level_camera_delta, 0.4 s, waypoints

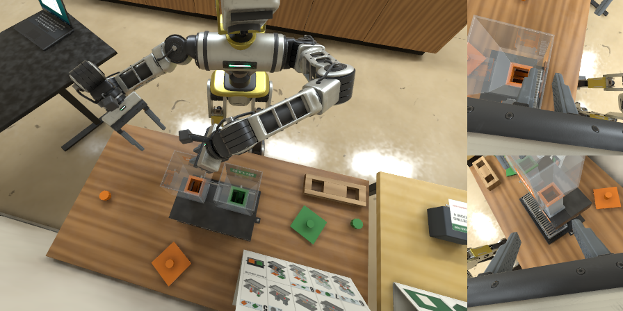R -250 555 294, 56 71 -43, -61 0 -79, 78. L -109 550 228, -56 82 14, 25 1 97, 24. Base. Camera 933, 0 92 39, 100 1 0

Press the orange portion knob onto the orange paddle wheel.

R500500500 L529458493 B500500500
